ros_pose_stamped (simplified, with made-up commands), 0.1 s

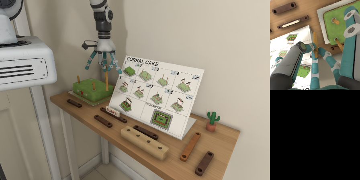R 445 267 1031, 0 -1 -100, 82 57 0, 9, tips 0 -9 147, 94 -31 143, 8 12 147, -8 10 147, -98 -32 141. Base. Camera 118 -485 1257, 52 76 -39, 83 -55 3
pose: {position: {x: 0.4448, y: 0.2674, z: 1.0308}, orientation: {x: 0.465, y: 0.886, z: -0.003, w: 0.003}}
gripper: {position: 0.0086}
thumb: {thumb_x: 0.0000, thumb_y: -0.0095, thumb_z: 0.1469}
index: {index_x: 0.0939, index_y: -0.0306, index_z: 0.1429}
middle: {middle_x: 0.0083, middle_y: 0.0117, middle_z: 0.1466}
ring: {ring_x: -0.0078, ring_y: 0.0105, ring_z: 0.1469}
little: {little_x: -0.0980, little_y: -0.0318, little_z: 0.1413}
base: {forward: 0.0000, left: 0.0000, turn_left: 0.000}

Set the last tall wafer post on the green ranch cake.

pose: {position: {x: 0.4453, y: 0.3306, z: 1.0346}, orientation: {x: 0.453, y: 0.892, z: -0.001, w: 0.000}}
gripper: {position: 0.0000}
thumb: {thumb_x: 0.0000, thumb_y: -0.0030, thumb_z: 0.1434}
index: {index_x: 0.0941, index_y: -0.0306, index_z: 0.1429}
middle: {middle_x: 0.0044, middle_y: 0.0077, middle_z: 0.1436}
ring: {ring_x: -0.0038, ring_y: 0.0064, ring_z: 0.1439}
little: {little_x: -0.1023, little_y: -0.0325, little_z: 0.1382}
base: {forward: -0.0001, left: -0.0002, turn_left: 0.000}
